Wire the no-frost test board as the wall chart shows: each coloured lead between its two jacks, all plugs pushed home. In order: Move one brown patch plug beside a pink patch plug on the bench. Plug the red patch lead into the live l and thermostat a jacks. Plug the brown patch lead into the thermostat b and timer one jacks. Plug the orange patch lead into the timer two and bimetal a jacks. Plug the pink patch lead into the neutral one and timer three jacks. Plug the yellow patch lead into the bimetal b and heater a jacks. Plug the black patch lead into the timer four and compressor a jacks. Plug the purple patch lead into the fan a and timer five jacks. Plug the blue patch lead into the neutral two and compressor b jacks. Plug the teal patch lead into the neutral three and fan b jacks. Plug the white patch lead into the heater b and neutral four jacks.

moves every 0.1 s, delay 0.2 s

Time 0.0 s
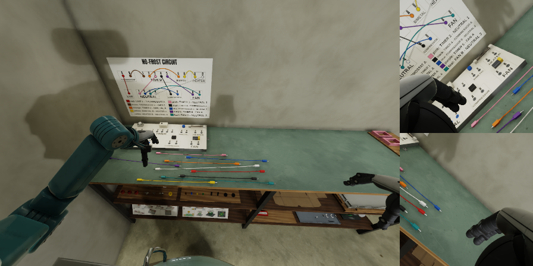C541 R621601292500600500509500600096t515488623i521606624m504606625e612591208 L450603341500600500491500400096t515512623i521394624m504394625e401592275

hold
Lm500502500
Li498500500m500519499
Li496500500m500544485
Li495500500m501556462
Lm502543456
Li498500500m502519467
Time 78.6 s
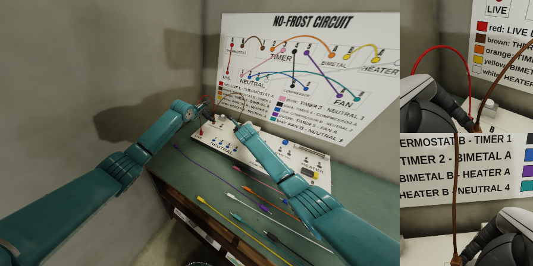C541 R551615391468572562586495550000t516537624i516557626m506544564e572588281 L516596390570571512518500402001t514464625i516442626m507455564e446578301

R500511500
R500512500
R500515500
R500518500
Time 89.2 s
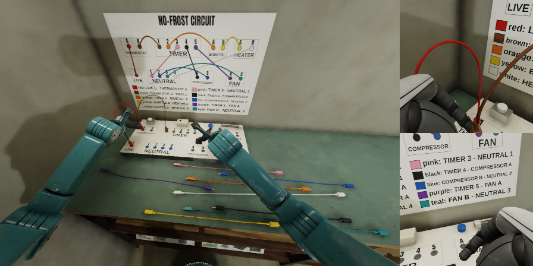C541 R503594354444571543561500579014t515527624i515567625m507544574e566596274 L426598377540571558582501443001t514464625i516442626m507455564e400593271

L507510512500481500500t502488496i502513495m500500499
L507512516500482500500t502486496i502515495
L507514520500484500500t502488496i502513496
L507516522500488501500t502486495i502514495e525493520
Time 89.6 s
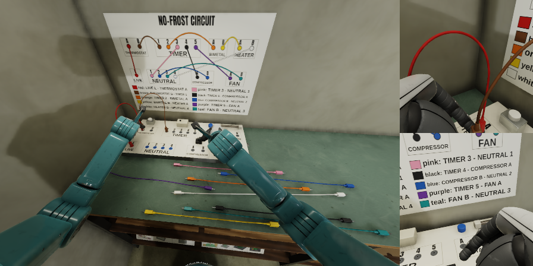C541 R503594354444571543561500579014t515527624i515567625m507544574e566596274 L428602381523571567595500467000t515464625i516443626m507455563e413596277

L507516522500493501500t502485495i502516494
L505515520t502484494i502517493
L504512517500499500500
L502507510
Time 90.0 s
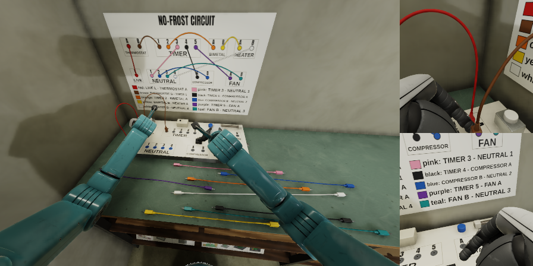C541 R503594354444571543561500579014t515527624i515567625m507544574e566596274 L430608390512571569598501482000t515464625i516443626m507455563e424594285

Lt502485496i503514495
L500501500t502490497i502510497
Lt501491498i501508498
Lm500500501
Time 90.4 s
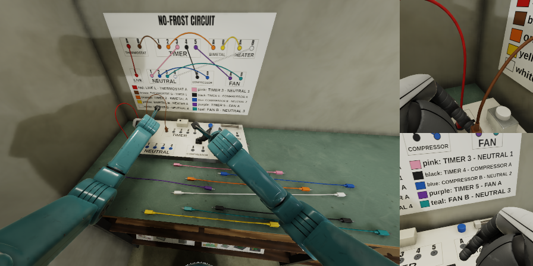C541 R503593354444571543561500579014t515527624i515567625m507544574e566596274 L431611394512571569598501482000t514464625i516443626m507455563e427592288

hold
hold
hold
hold
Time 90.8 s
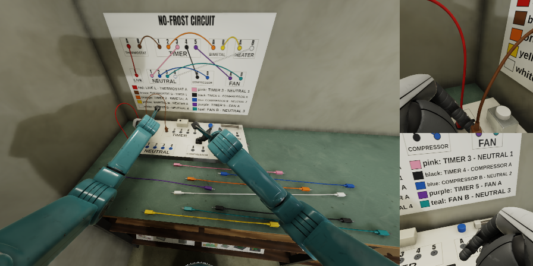C541 R503593354444571543561500579014t515527624i515567625m507544574e566596274 L431611394512571569598501482001t514464625i516442627m507455564e427592288

hold
hold
L501502500
L501504501i502510497
L501506501
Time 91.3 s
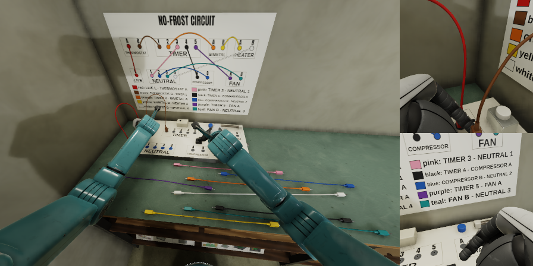C541 R503593354444571543561500579014t515527624i515567625m507544574e566596274 L431611394512571569598501482001t514464625i516442627m507455564e427592288

L500506500
L500506500500500499500
L500506500
L500504500500500499500
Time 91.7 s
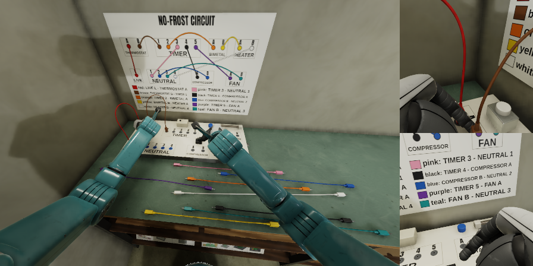C541 R503594354444571543561500579014t515527624i515567625m507544574e566596274 L431614394512571569598501482001t514464625i516442627m507455564e428592288

hold
Lt501490497i501511496
Lt501489496i501513495
Lt502487496i502514495m500500499
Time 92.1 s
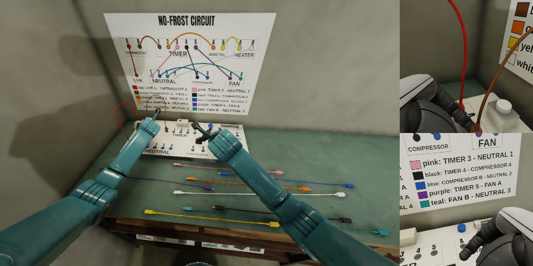C541 R503593354444571543561500579014t515527624i515567625m507544574e566596275 L431614394513571569598500482001t514464625i516442627m507455564e428593288

Lt503479492i504521491m500501500
L499502500500500499500t504469486i506530485
L499503500t505466484i507532483
L499504500m500499499
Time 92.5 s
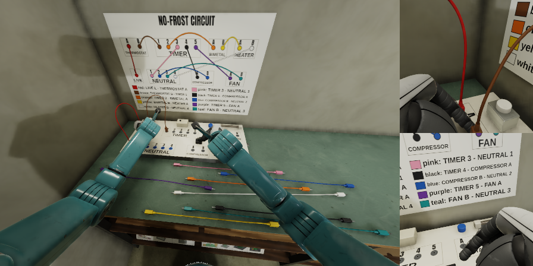C541 R503593354444571543561500579014t515527624i515567625m507544574e566596274 L431614394513571569598500482000t514464625i516443626m507455564e428593288

L500506500
L500508500
L500510500
L500511500499500499500
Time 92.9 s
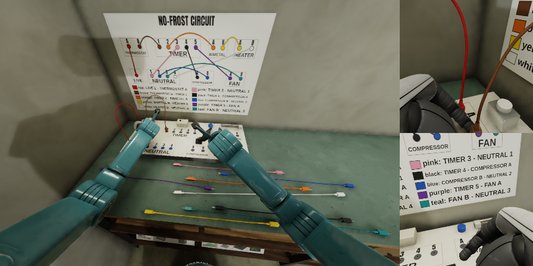C541 R503593354444571543561500579014t515527624i515567625m507544574e566596275 L431615394513571570598499482000t514464624i516443626m507455563e428593288

L500514500
L500516500
L500517500
hold
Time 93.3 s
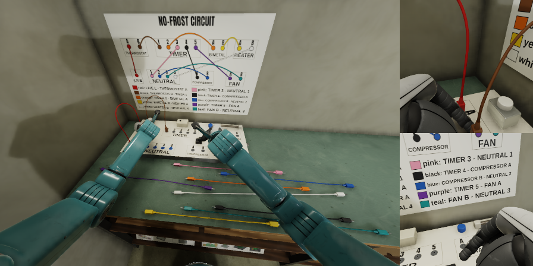C541 R503593354444571543561500579014t515527624i515567625m507544574e566596275 L430617395514570570598499482000t516463624i516443626m507455563e428593288

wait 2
L500506500499500500500
L500501500500500500500t502475489i505525488
L500501500t501491497i502509497
Lt501500500i500499500
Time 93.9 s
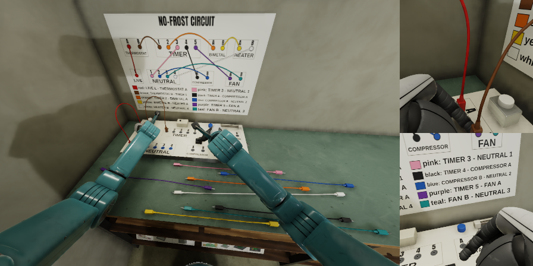C541 R503593354444571543561500579014t515527624i515567625m507544574e566596275 L430617395514570571598499482000t516463624i516443626m507455563e428594287

Lt501501500i500499500
Lt500502500i499499500
Lt500502500i499498500
Lt500505499i499495499m500500502
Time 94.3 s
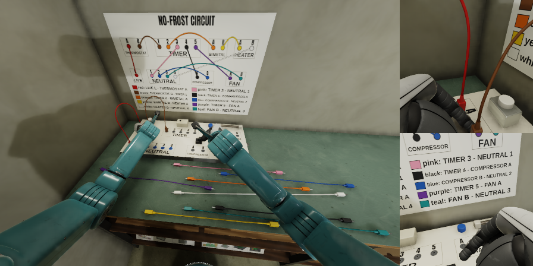C541 R503593354444571543561500579014t515527624i515567625m507544574e566596275 L430617394514570571598499482002t516465625i516441626m507455563e428594287

Lt499508500i499490499m500499504
Lt500506500i500493500m500501505
Li500496500m499502507
L500498499t500501500
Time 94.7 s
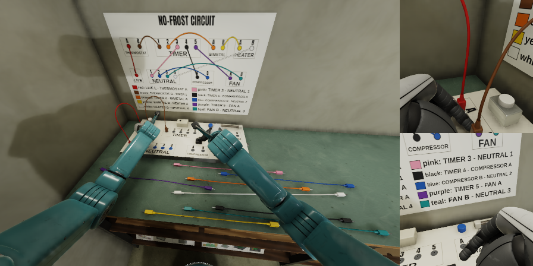C541 R503593354444571543561500579014t515527624i515567625m507544574e566596274 L431618394514570570598499482007t516468624i515439626m507455564e428594287

L499493495m500499503
L498488490m500500502
L497484486i500501500m500500502e488503493
L497483483m500500502
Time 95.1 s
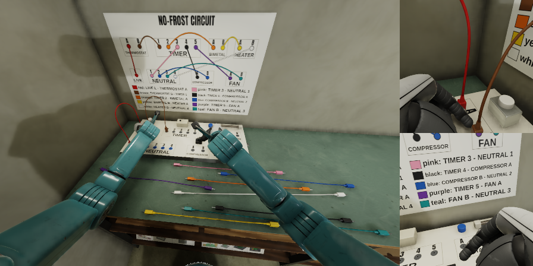C541 R503593354444571543561500579014t515527624i515567625m507544574e566596274 L430617393514570570598499482014t516473625i515432626m506456571e427594286

L496482480499500501500m500500502
L496480477499501501500
L494479474499506501500
L492478471499513500500
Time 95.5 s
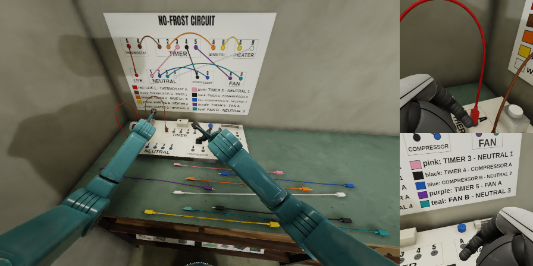C541 R503593354444571543561500579014t515527624i515567625m507544574e566596274 L429610387513570570598499482014t516473625i515433626m506456573e423596283

L490477468500517500500e461500474
L490477469500517500500e461497474
L494485480500511500500e475496484
hold
